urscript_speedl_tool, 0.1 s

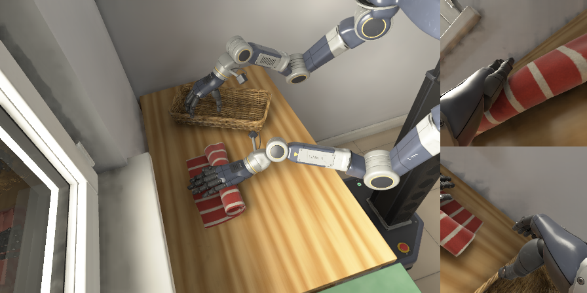R -138 704 793, -16 98 -6, -93 -17 -33, 84, tips 15 -3 124, 21 96 125, 4 97 125, -13 97 122, -27 94 107. L -107 838 560, -43 89 -11, 86 45 23, 30, tips 55 -103 75, 27 -143 97, 4 -153 102, -18 -145 98, -40 -123 85. Base. Camera 1685, -9 75 66, 99 12 0

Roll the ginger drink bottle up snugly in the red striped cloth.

speedl(in_tool([0.000, 0.000, 0.000, 0.00, 0.00, 0.00]), a=5) # right
rq_move(32) # right
set_thumb([0.000, 0.000, 0.000]) # right
set_index([0.000, 0.000, 0.000]) # right
set_middle([0.000, 0.000, 0.000]) # right
set_ring([0.000, 0.000, 0.000]) # right
set_little([0.000, 0.000, 0.000]) # right
speedl(in_tool([-0.002, -0.134, 0.068, 0.00, 0.00, 0.00]), a=5) # left
rq_move(174) # left
set_thumb([0.000, 0.000, 0.000]) # left
set_index([0.000, 0.000, 0.000]) # left
set_middle([0.000, 0.000, 0.000]) # left
set_ring([0.000, 0.000, 0.000]) # left
set_little([0.000, 0.000, 0.000]) # left
set_base([0.000, 0.000, 0.00])
